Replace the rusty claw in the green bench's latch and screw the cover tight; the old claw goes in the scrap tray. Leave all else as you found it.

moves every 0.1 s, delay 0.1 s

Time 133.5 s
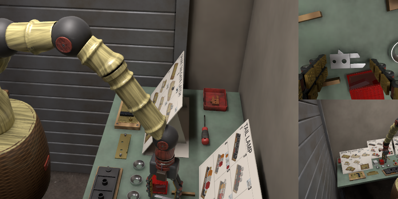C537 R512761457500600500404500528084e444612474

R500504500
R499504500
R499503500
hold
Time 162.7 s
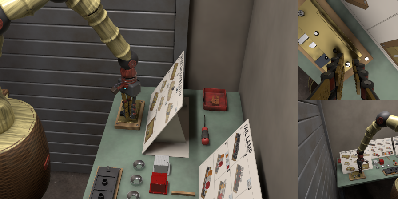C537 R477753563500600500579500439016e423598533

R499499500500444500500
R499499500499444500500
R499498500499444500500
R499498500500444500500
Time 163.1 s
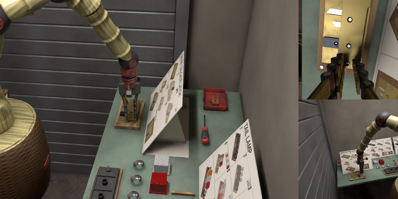C537 R477753563500600499599500517016e424598533

R499499499500444500500
R499499499500444500500
R498499499500444500500
R498498499500444500491
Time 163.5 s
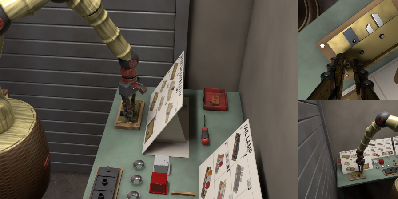C537 R477753563500600499554501584016e424598534

R498498499500443500500
R499498499500447500500
R499498499500467500500
R499498499500491500500
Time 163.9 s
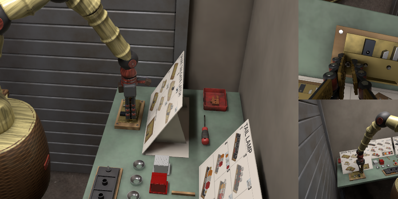C537 R477753563500600499480501598009e424598534

R499498499501521500500
R499498499501544500500
R500498499500555500500
R500498499500556500500
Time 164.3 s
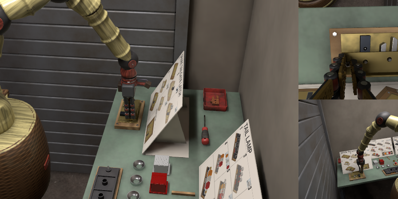C537 R477753563500600500518500598008e424598533

R500498499500556499500
R500498499500557499500
R500498499500557500500
R500498499500556500500
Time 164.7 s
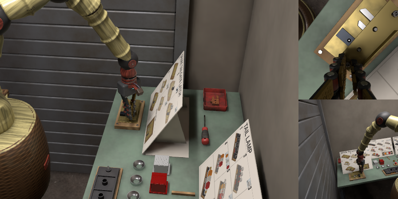C537 R477753563500600500590500544008e424598533

R499498498500556500500
R499498498501556499500
R499498498501556499500
R499498499500556500500
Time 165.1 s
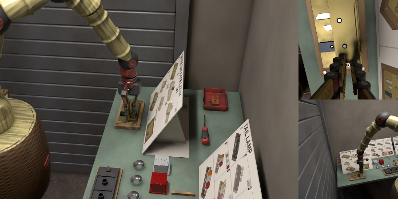C537 R477753563500600500597500474008e424598533

R499499499500556500500
R499499499500556500508
R499499499501557500500
R499498499501553500500
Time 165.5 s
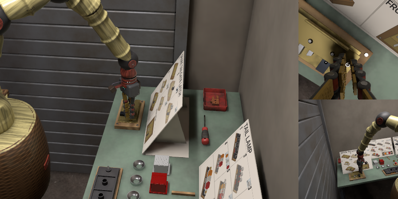C537 R477753563500600500537500407008e424598533

R499498499500533500500
R499497499500512500500
hold
hold
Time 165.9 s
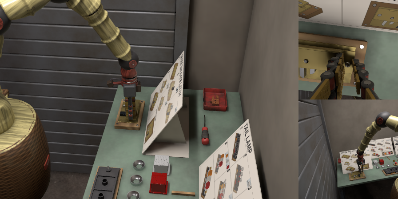C537 R477753563500600500508500400016e424598533

hold
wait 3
R500498500500477500500
R500497500500454500500
R500497500500445500500
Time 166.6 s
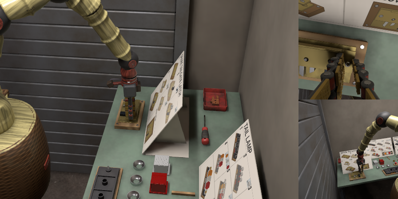C537 R477753563500600500530500405016e424598533

R499498499500444500500
R499498499500444500500
R499499499500444500500
R499499500500444500500
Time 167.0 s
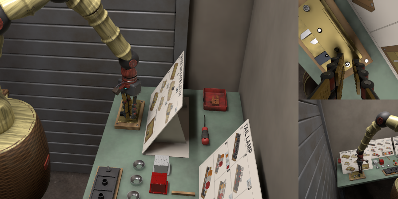C537 R477753563500600500590500457016e424598533

R499499500500444500500
R499498500500444500500
R499498499500443500500
R499498499500443500500
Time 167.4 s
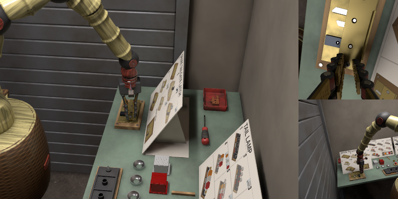C537 R477753563500600500596501527016e424598533

R499499499500444500500
R498499500500444500500
R498499500500444500491
R498498499500444500500
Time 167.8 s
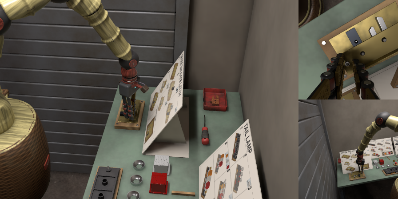C537 R477753563500600499536501593016e424598534

R499498499500448500500
R499498499501467500500
R499498499501491500500
R499498499500521500500
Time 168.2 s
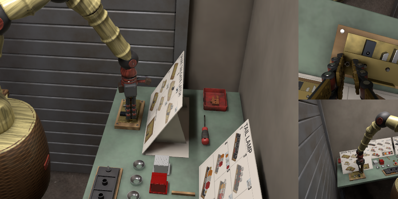C537 R477753563500600500478500598011e424598534

R500498500500544499500
R500498499500554499500
R500498499501556500500
R500498499501557500500
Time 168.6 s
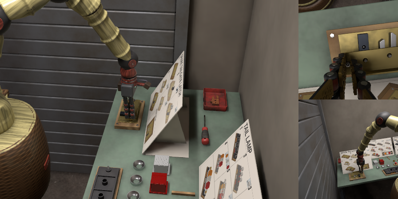C537 R477753563500600499528501596008e424598534

R500498499500557500500
R500498499500556499500
R500498499500556499500
R500498499500556500500
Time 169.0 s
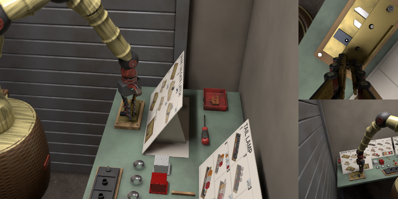C537 R477753563500600500590500544008e424598533

R500498499501556500500
R500498499501556499500
R499498499500556499500
R499498499500556500500
